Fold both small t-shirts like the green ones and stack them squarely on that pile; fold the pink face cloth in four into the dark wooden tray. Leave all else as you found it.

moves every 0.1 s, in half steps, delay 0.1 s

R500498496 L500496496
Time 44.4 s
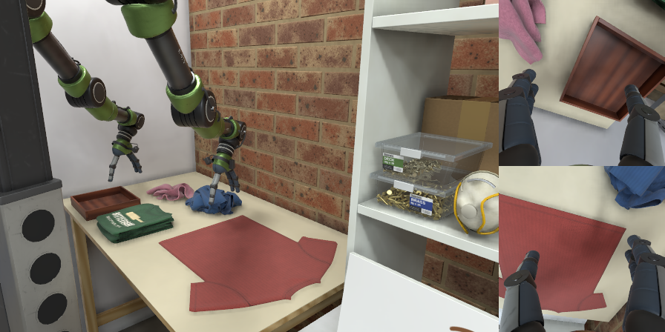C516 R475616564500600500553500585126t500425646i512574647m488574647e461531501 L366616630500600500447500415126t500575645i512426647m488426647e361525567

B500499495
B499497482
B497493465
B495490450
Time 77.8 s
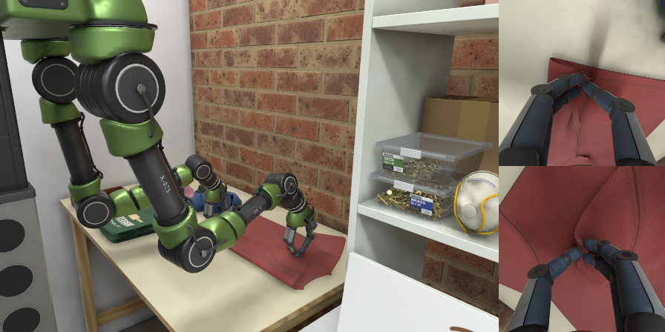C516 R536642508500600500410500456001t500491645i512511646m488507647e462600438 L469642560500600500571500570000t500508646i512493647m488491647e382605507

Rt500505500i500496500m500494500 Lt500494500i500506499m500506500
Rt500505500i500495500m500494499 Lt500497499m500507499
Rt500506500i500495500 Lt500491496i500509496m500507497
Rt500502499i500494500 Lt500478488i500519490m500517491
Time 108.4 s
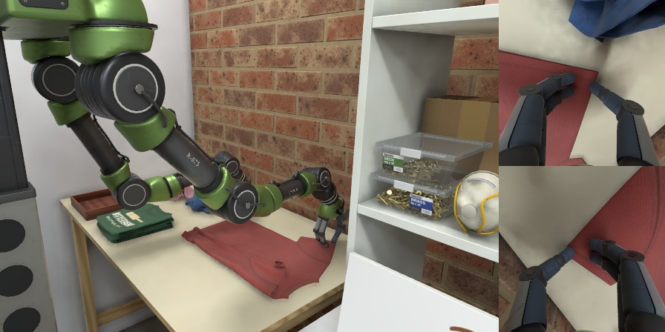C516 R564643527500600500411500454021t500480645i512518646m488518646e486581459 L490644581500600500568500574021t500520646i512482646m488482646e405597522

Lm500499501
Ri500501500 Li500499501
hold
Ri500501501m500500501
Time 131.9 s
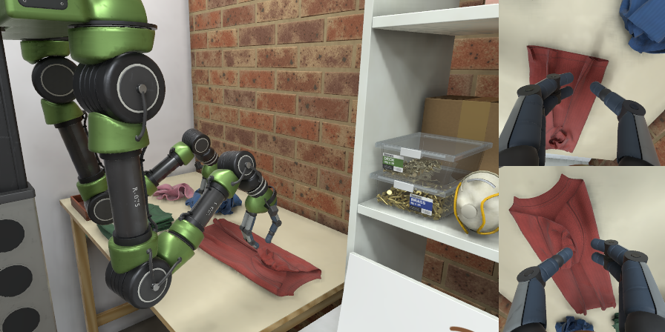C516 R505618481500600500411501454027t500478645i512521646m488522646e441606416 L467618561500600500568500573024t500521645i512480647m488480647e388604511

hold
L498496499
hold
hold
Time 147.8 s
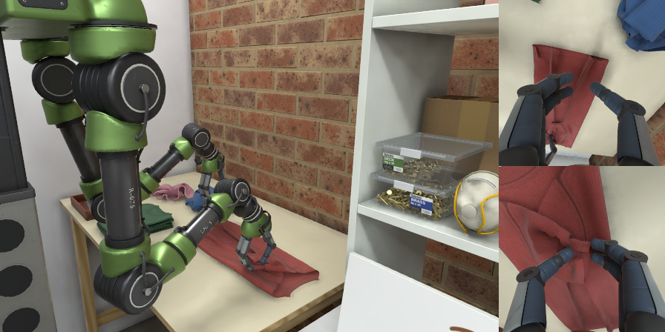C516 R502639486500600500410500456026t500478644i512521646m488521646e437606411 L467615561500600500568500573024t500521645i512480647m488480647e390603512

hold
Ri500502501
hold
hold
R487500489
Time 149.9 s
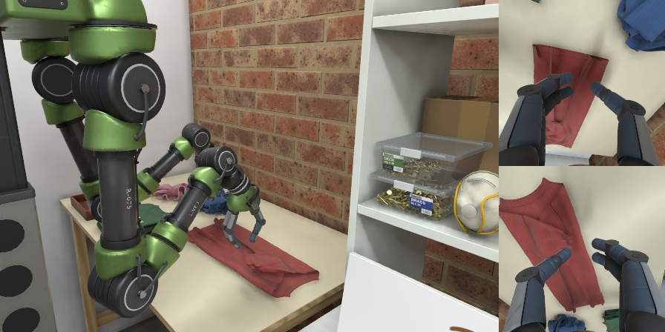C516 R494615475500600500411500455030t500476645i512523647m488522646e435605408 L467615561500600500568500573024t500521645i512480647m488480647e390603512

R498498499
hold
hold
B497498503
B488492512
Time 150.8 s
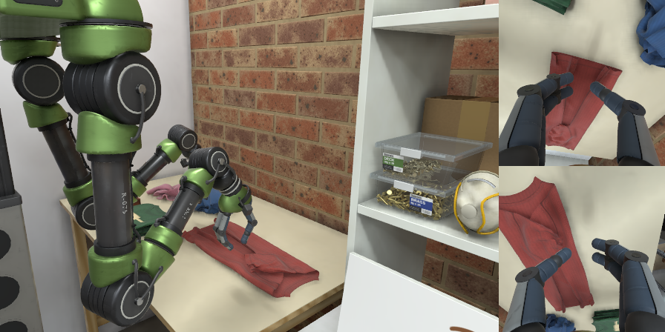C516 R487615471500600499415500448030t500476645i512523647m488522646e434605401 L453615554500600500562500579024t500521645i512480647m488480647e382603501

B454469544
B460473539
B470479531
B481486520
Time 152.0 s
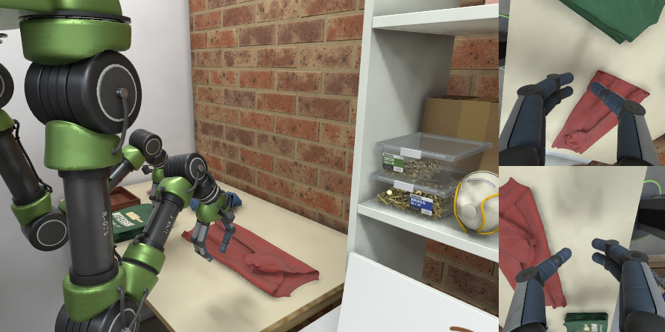C516 R476615459500600500423500436030t500476645i512523647m488522646e434605380 L430615536500600500549500587024t500521645i512480647m488480647e366603470

hold
hold
hold
hold
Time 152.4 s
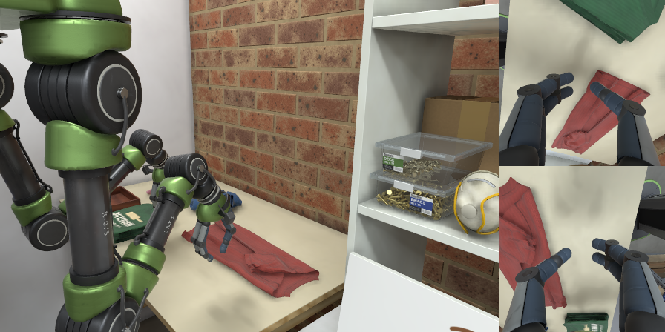C516 R476615459500600500423500436030t500476645i512523647m488522646e434605380 L430615536500600500549500587024t500521645i512480647m488480647e366603470

R497506514509520516500i500499499 L530502481485486484500t500501500i500499500m500499500
R498514529516540532500t500505499i500495499m500497500 L563504468469470467500
R501518543522556544500t500502500i500498500m500499501 L586502457455458456500
R505516549523562547500t500507498i500495499m500495499 L596496454449454453500
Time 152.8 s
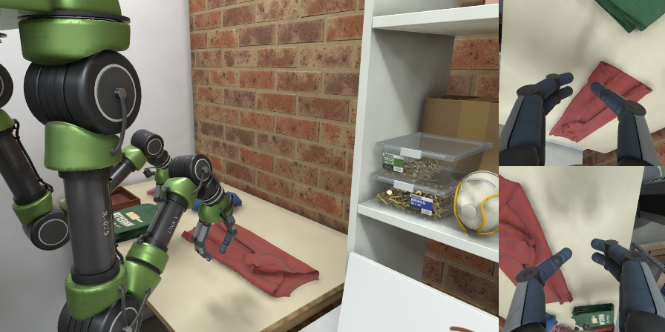C516 R475616460493600504418497443028t500476645i512522646m488522646e434605382 L434615533507600494544502590025t500522645i512479647m488479647e367603471

R511510551523564547500t500499500i500501500m500501500 L595488456446452455500
R517506551523566547500t500499501m500501500 L592480459446450457500
R524500549523566547500m500502501 L589472467445448458500
R531498550521566546500 L587468472444446462500
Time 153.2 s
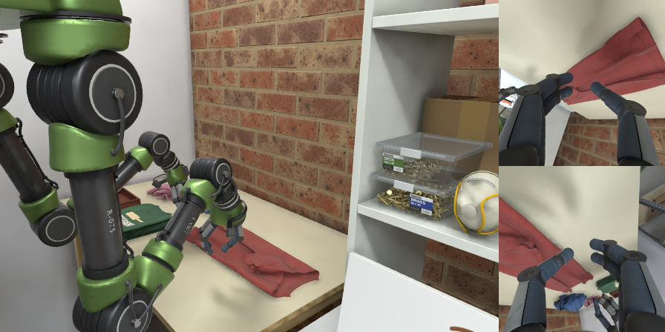C516 R477618470470592526406475477025t500479645i512520646m488521646e437606388 L452613525540587470519524595026t500522645i512479647m488479647e370602474

R540494549520568544500 L583464482442446466500
R545492546518568543500 L579462489442446468500
R552490545516568542500 L574460495441446470500
R555488542516568542500 L570460502439444473500
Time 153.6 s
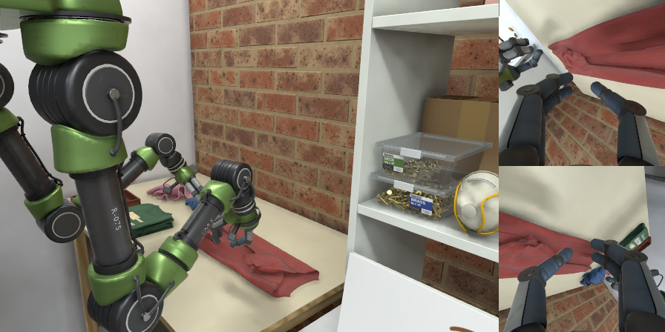C516 R483617479462579549412453508026t500478646i512521646m488521647e441605393 L467608522566565461498553585026t500522645i512479647m488479647e373601476

R560488539515568542500 L564462511438444477500
R566488535515568542500 L561464518439442480500
R571488533513568541500 L554468526439442482500
R573490529511566540500 L550470533440440484500
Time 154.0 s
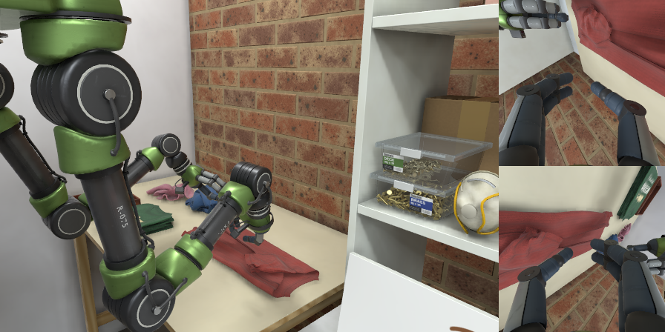C516 R493615486467565569435432533026t500478646i512521646m488521647e446605397 L478601524584542467483579559026t500522645i512479647m488479647e375599479

R575490528509566540500 L543476539438440488500
R576492524509566540500 L538484546440440491500
R575492521508566541500 L533490550441438493500
R574494519506566541500 L527496555442438496500
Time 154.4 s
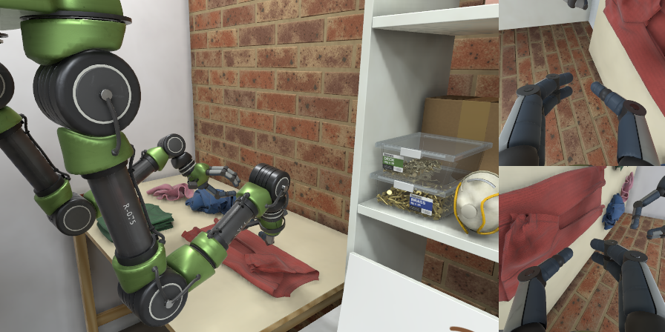C516 R506614491482555581468418548026t500478646i512521646m488521647e451604401 L486597531595528486475595522026t500522645i512479647m488479647e378598481

R573498516504564540500 L519504558442436500500
R572500514503562539500 L514510561444436503500
R568502512501560539500 L507518562445434503500
R566504512501560539500 L501524562447432506500
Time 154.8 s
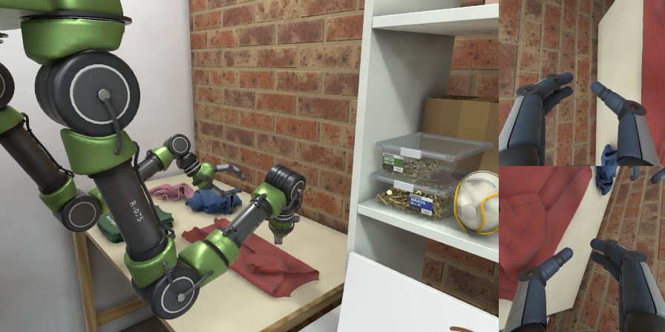C516 R519613494500551586505414551026t500478646i512521646m488521647e457602404 L490598541595527512475595481026t500522645i512479647m488479647e380596483

R562508510499560538500 L496530556447432506500
R559510509499562538500 L497532550449432507500
R556512506496562539500 L500536536448432509500
R555514501496562541500 L503538520448432509500
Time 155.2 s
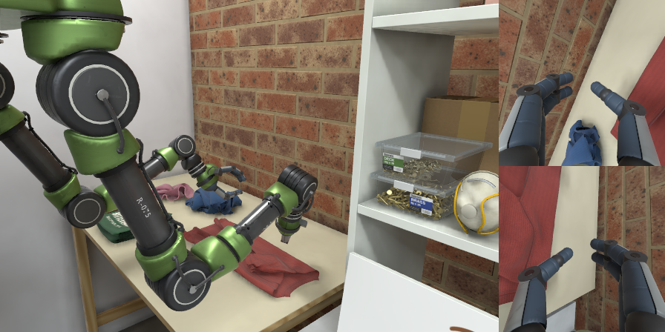C516 R529615496518553583540419543026t500478646i512521646m488521647e462600407 L490603551585538537486583446026t500522645i512479647m488479647e383595485

R552518498492562544500 L510538502448432509500
R550520493492564544500 L514542484446432508500
R545522489488566545500 L520542463446434508500
R542524485487566546500 L524542445445434510500
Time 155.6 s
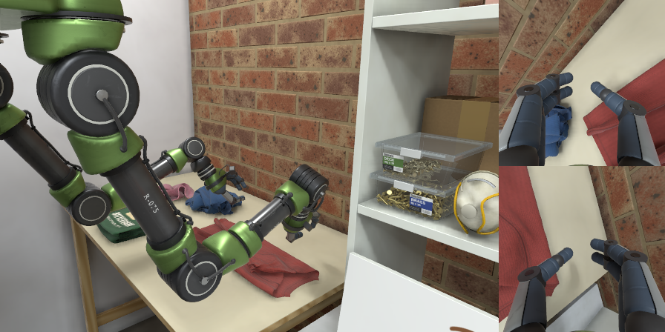C516 R539618496532563571571434526026t500478646i512521646m488521647e467598410 L491611552565555552508563423026t500522645i512479647m488479647e387593485

R534524483485566548500 L531542422445436510500
R528524481483564547500 L535542404445438510500
R520522480482562544500 L538538390448442509500
R514520480482556542500 L537534382452448510500
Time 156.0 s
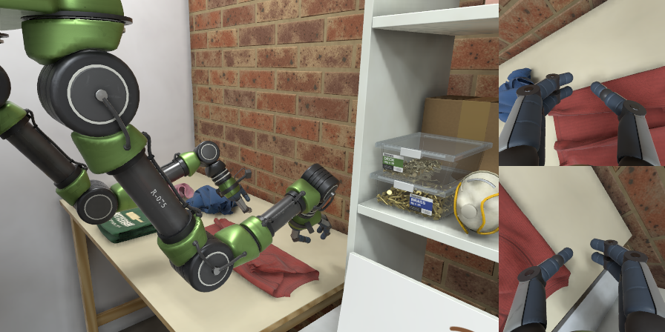C516 R545623493536577552590457501026t500478646i512521646m488521647e472595414 L496618540543574552535539415026t500522645i512479647m488479647e393591483

R508516479482552538500 L535528376456452509500
R503514480482548536500 L531524375458458510500
R498512482482544532500 L527522374460460509500
R495510483482540532500 L525520375462464510500
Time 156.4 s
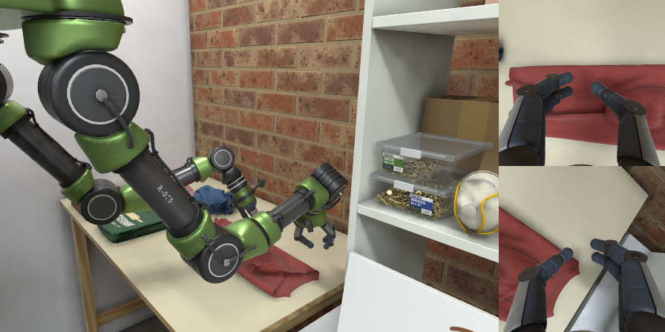C516 R546627489530589534594477477026t500478646i512521646m488521647e477592416 L502623520525588540556521420026t500522645i512479647m488479647e399589478

R493506485483538530500 L523516374465466508500
R490506486483536528500 L521512373467468509500
R488504485484536526500 L520512371467470509500
R486502486484534526500 L518510370469472510500
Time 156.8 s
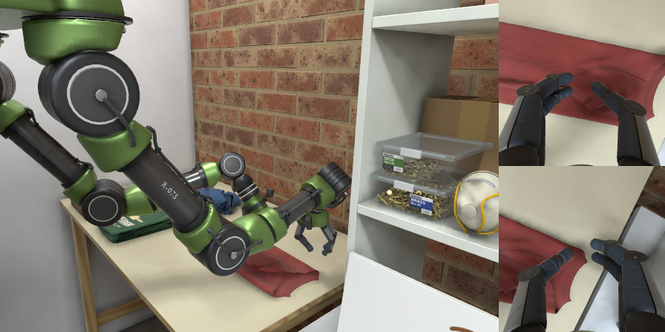C516 R546628486520596519590489458026t500478646i512521646m488521647e480589419 L506627499514596526570510429026t500522645i512479647m488479647e404587473

R486500486484534526500 L515506371469472510500
R485498488482532525500 L511504372469472510500
R483498489482530525500 L509502371471474510500
R482496491484528522500 L507504377472476511500
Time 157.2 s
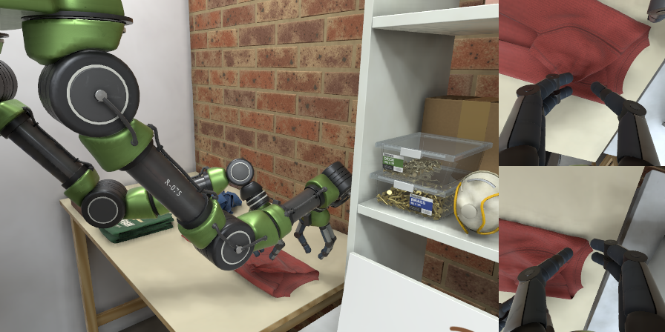C516 R543629484508599507582497442026t500478646i512521646m488521647e483587420 L509628477505599511580502440026t500522645i512479647m488479647e407586467

R487496495488520515500 L503502411480482508500
R491496497 L501500451488490504500
hold
hold
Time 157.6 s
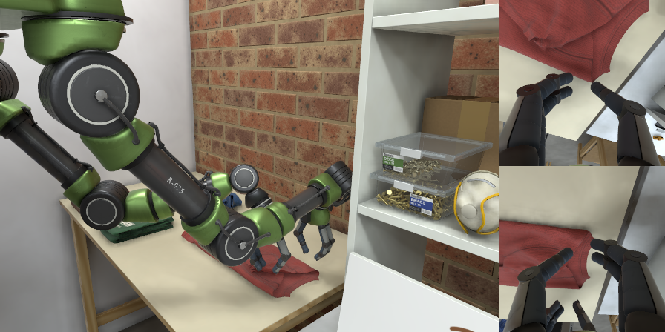C516 R542629483500600500575500434026t500478646i512521646m488521647e485585421 L510629463500600501585500448026t500522645i512479647m488479647e409585462

hold
hold
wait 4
R496506500500498500500 L504506495500502500500
R494516500500496500500 L510516491
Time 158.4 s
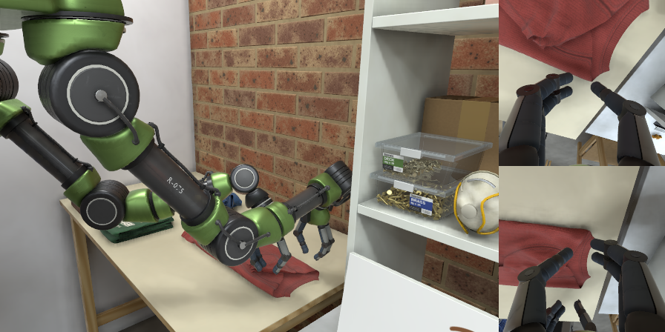C516 R541629483500600500575500434026t500478646i512521646m488521647e484585421 L510629463500600500585500448026t500522645i512479647m488479647e409585462

R493528502500494500500 L516528487500504500500
R494538500500492500500 L516538487500506500500
R494544500500492500500 L512544490501508498500
R496546500500494500500 L509546493501508498500
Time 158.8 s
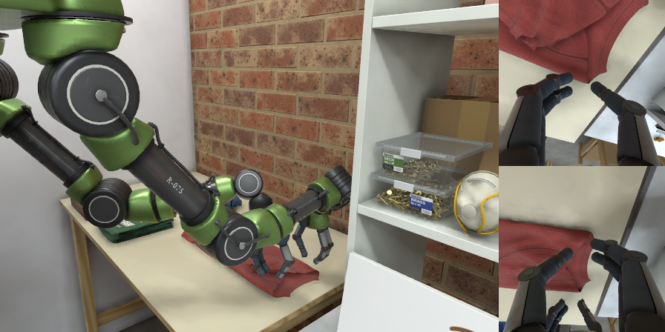C516 R541633483500600500577500436026t500478646i512521646m488521647e484586421 L512633462500600500584500446026t500522645i512479647m488479647e411583462

R496544500500496500500 L506544496501508498500
R496538499500496500500 L503538499500506500500
R496524499 L498524499
L498512499
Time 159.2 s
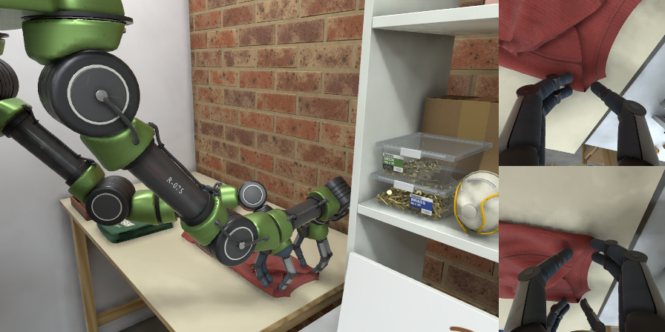C516 R541640483500600500579500439026t500478646i512521646m488521647e484586422 L514640461500600500582500442026t500522645i512479647m488479647e413581462

hold
hold
hold
hold
R498500499 L497500501
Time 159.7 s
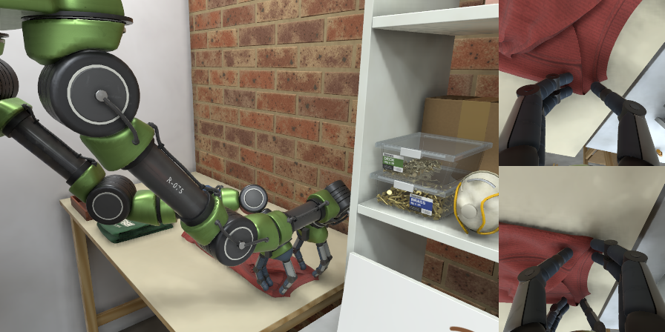C516 R540642483500600500579500439026t500478646i512521646m488521647e484586422 L514642461500600500581500442026t500522645i512479647m488479647e413581462

R498502499 L497504501
R498502499 L498506499
R498502499 L496506499
R498504499 L496506499
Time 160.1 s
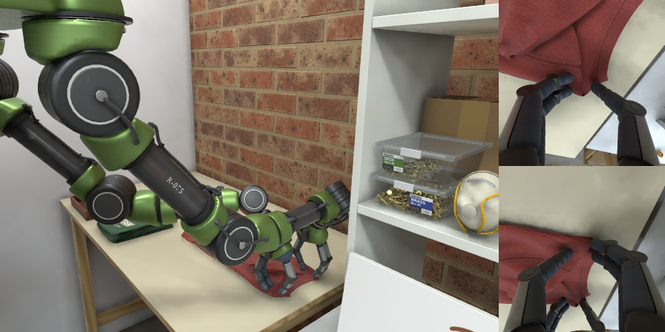C516 R541642483500600500579500439026t500478646i512521646m488521647e484585422 L514643461500600500581500442026t500522645i512479647m488479647e413581462

R498504499 L496508499
R498506499
R496506499
L498504499
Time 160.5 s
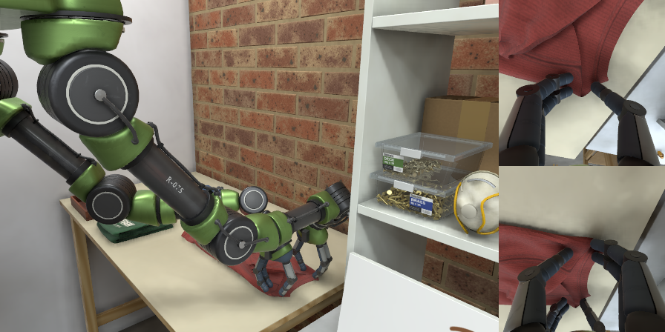C516 R541643483500600500579500439026t500478646i512521646m488521647e484585422 L514643461500600500582500442026t500522645i512479646m488479646e413581462

Li500500501
Rt500499500
hold
R498504499 Lm500500501
Rm500499500
hold
R496504499t500504501i500496501m500495500 L496506500t500495500i500505500m500505500
R496504500m500495500 L493504502
R493504502i500496500m500495500 L492504504t500495500i500505500m500505500
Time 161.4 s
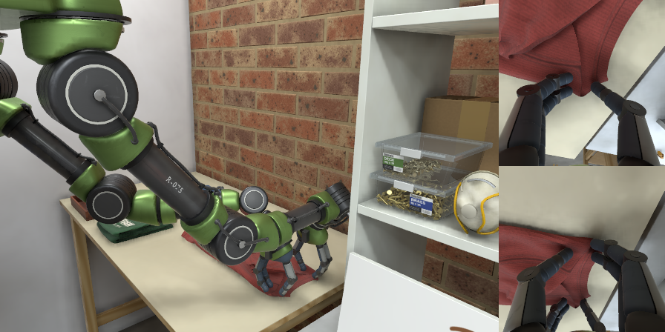C516 R541643483499600500579501439025t500478645i512521646m488520647e485585422 L514643461500600500581501442025t500521645i512479647m488480647e414580462

R493506502t500505500i500494500m500494500 L492506504t500495500i500505500m500505500
R493506502t500506500i500494500m500494500 L493506502t500495500i500505500m500505500
R493504502m500494500 L493504502t500495500i500505500m500505500
R492504504t500505500i500494500m500494500 L492504504t500495500i500505500m500504500
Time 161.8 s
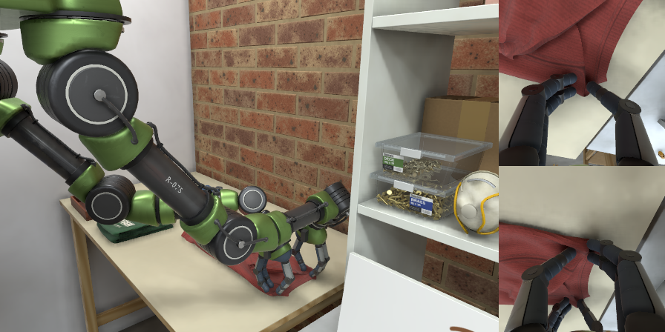C516 R540643484499600500579501439014t500484646i512515647m488514647e484585422 L513643461500600500581500442013t500515646i512485646m488485646e413581462

R492504504t500505500i500494500m500494500 L492506504t500495500i500505500m500504500
R492504504t500505500i500493499m500494499 L490506503t500495500i500505500m500504500
R493506502t500505500i500493499m500493499 L490506503t500494499i500505500m500504500
R493506502t500506500i500493499m500493499 Lt500494499i500505500m500504500
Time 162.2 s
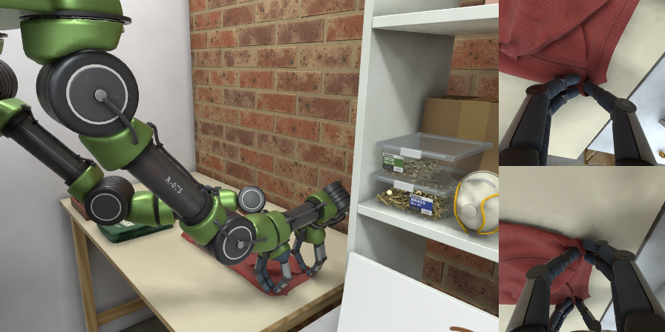C516 R539643484499600500579501439005t500488646i512510647m488510648e484586422 L513643462500600500581500442005t500511646i512489647m488489646e412582462

Rt500501500m500494500 L493506502t500494499i500505500m500504500
R496504499i500493499m500494499 Lt500495500i500505500m500504501
Rt500508497i500493497m500493497 L496506500t500499500i500501500
Rt500520490i500484492m500485492 Lm500506500
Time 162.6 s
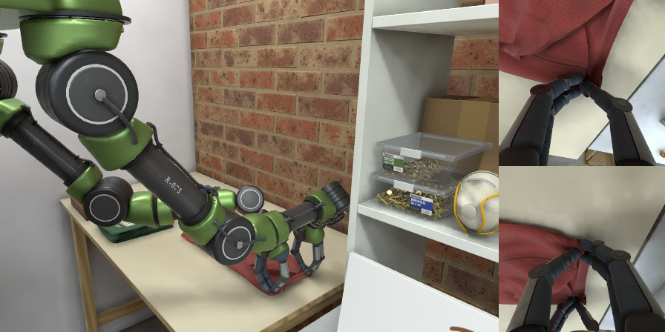C516 R539643484500600500579500439000t500490646i512505648m488505648e483586422 L512643462500600500581500442000t500507647i512492647m488493647e412582463

Rt500531481i500477486m500477486 L496506500t500491496i500506497m500506497
Rt500532479i500475484m500475484 Lt500479489i500515493m500514493
Rm500475485 Lt500469481i500523488m500521488
Ri500475485 Lt500468478i500526486m500524486
hold
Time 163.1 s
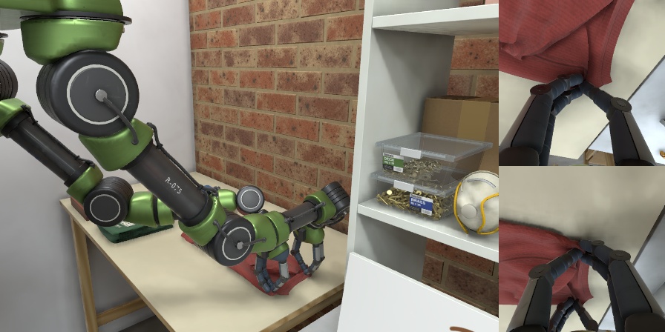C516 R538643484500600500579500439000t500492645i512505647m488504647e483586422 L512643462500600500581500442000t500504645i512493646m488495646e412582463

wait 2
R493494506 L492494505
R488482510503502499500 L488484510
R484474515 L484474515
R483468517504502500500 L483468517500498500500
R483464517 L481466516
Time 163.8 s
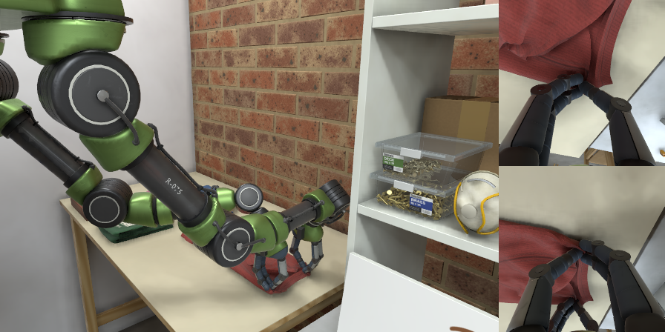C516 R537641486500600501579501438000t500492645i512505647m488504647e482587422 L511641464500600500581500442000t500504645i512493646m488496646e410584463

R484466515503502499500 L484468515500498500500
R488476510 L488476510
hold
hold
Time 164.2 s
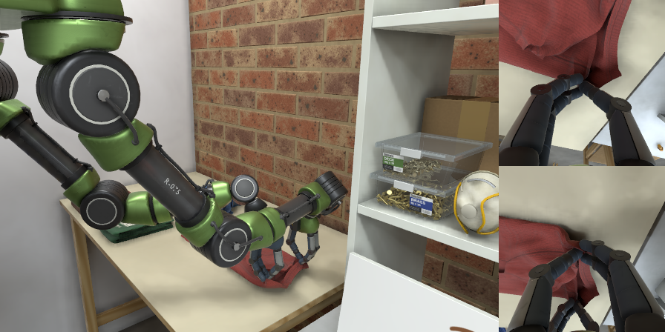C516 R535636488500600502578501438000t500492645i512505647m488504647e481587423 L508636466500600500582500443000t500504645i512493646m488496646e408585464

hold
L497498501
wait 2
R492486510504502501500 L489488507
R485476518506502500500 L480476514498498499500
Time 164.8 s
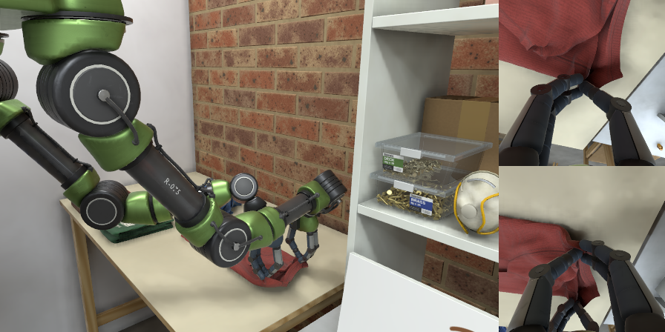C516 R535636489500600502578501438000t500492645i512505647m488504647e481587423 L508636467500600500582500443000t500504645i512493646m488496646e408585464

R478466526506504500500 L472464524498496499500
R474460529506504500500 L466458528
R470456534508504501500 L463454531500496500500
R469452538508504501500 L460450534498496499500
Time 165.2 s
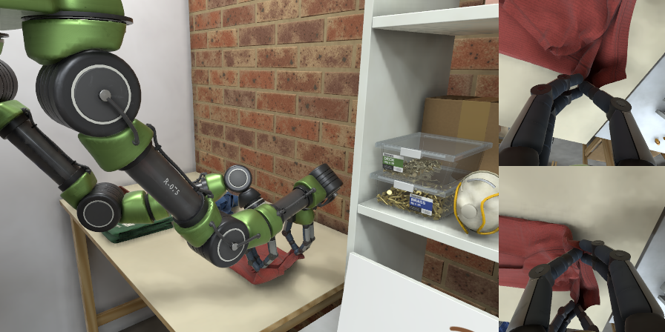C516 R532631493500600506577504436000t500492645i512505647m488504647e480587423 L504630470500600499583499444000t500504645i512493646m488496646e405587465

R467448543510506502500 L458446538498496499500
R463442548510506502500 L455440541498496499500
R460438551512506502500 L451438546497496501500
R457436554513506500500 L450434550497496501500
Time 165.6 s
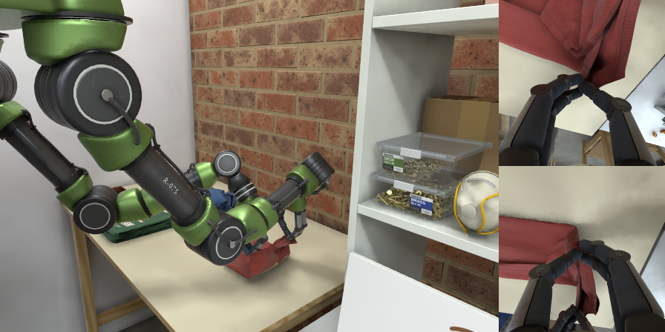C516 R528624499499599511575507434000t500492645i512505647m488504647e478587425 L499623476501600498584498446000t500504645i512493646m488496646e401590467

R453434557515506501500 L448434553497496501500
R453436557515506501500 L448434553497496501500
R453436557514506503500 L448436553497496501500
R455440554512506502500 L452438550496496500500
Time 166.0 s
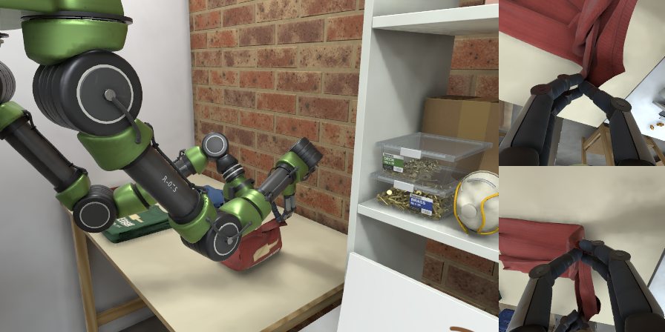C516 R521613509499598518573513433000t500492645i512505647m488504647e476587428 L491612484501600497585498448000t500504645i512493646m488496646e399591471

R457444552512506502500 L455442547
R461448548512504502500 L457448546497498501500
R463452544510504502500 L461454541497498503500
R467458539510504502500 L465458536497498503500
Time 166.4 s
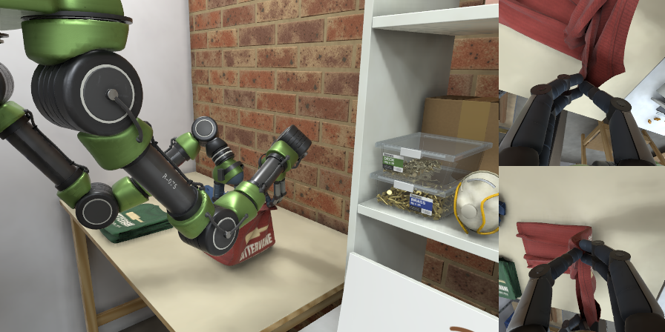C516 R513603518499597525570519431000t500492645i512505647m488504647e475586431 L483602493501600495586497450000t500504645i512493646m488496646e398590475

R468462535508504501500 L469462533
R473466533508502501500 L472466530497498501500
R479476522 L480476520
hold
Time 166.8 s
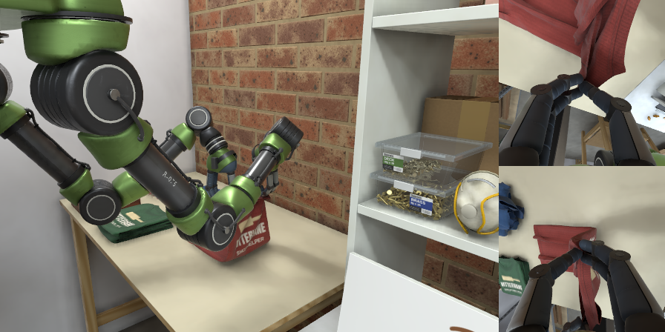C516 R509597524499596529569522431000t500492645i512505647m488504647e473585434 L478596498500600493587497451000t500504645i512493646m488496646e398589479

hold
hold
L498498499
hold
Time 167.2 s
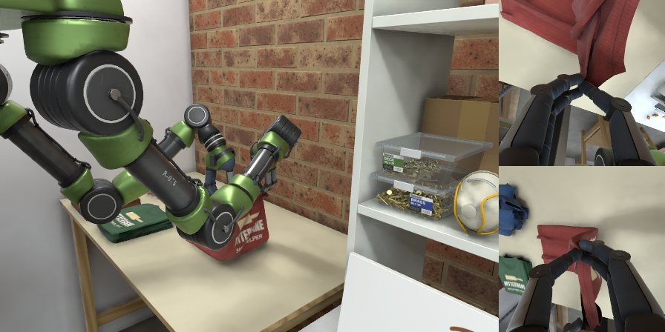C516 R508596525498595530569523431000t500492645i512505647m488504647e473585435 L477595499500600493587497451000t500504645i512493646m488496646e398589480

hold
R498498499
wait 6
R499498497
R502498494500502500500 L500500496500502500500 B500500502
R503498491 L503500492 B500500504
R507498488500504500500 L504498489500504500500 B501500505
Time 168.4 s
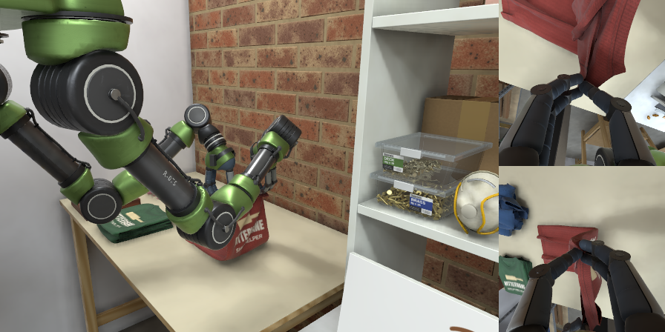C516 R508596526498595530569523431000t500492645i512505647m488504647e473585435 L477595499499600493587497451000t500504645i512493646m488496646e398589480

R511498483 L507498486 B501500507
R515498478500504500500 L511498483500504500500 B501500509
R517498472500506500500 L514498480501506498500 B501500511
R521498467500508500500 L516498474501508498500 B502500512
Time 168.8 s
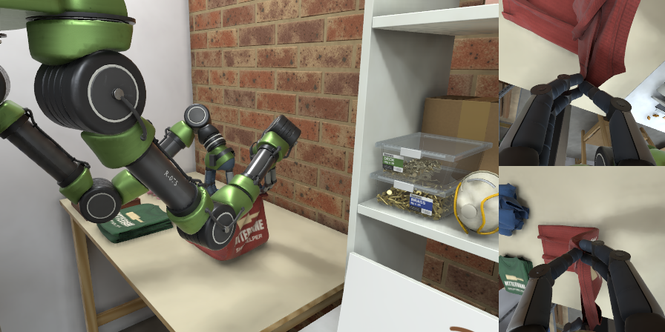C516 R508596526498595530569523431000t500492645i512505647m488504647e473585436 L477595500499600493587497452000t500504645i512493646m488496646e398588480

R525500462500508500500 L517498470500508500500 B502500514
R528500459500508500500 L520498469498508499500 B502500516
R531498456500508500500 L523498466498508499500 B502500517
R532498452498510499500 L525498462500510500500 B502499518
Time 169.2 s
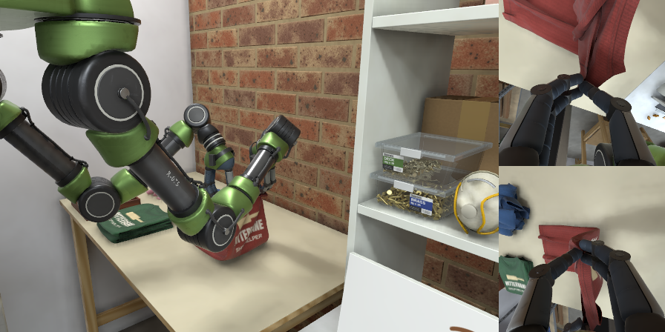C516 R507596527498595530569523431000t500492645i512505647m488504647e473587437 L477595500499600493587497451000t500504645i512493646m488496646e397588480

R534498449499510497500 L525498460500510500500 B502499519
R537498445501510498500 L529498457500510500500 B502500521
R540498444500512500500 L529498455501510498500 B503500522
R540498442500512500500 L530498453501512498500 B503500522
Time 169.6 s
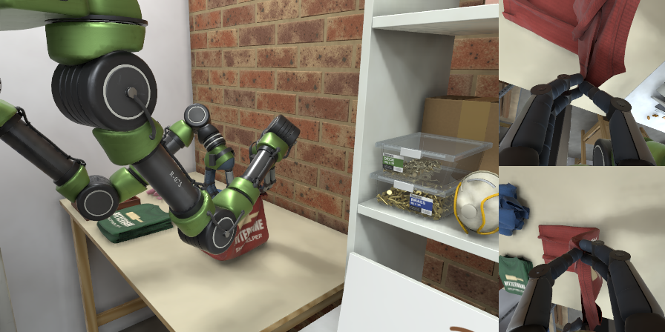C516 R507596527498595530569523432000t500492645i512505647m488504647e473589438 L477595500499600492587497452000t500504645i512493646m488496646e396586479

R541498441498512499500 L530500453500512500500 B503500523
R542498437500512500500 L533500450500514500500 B503500523
R543498435500512500500 L531498450500514500500 B503500524
R543498435500514500500 L534498449499514497500 B503500524
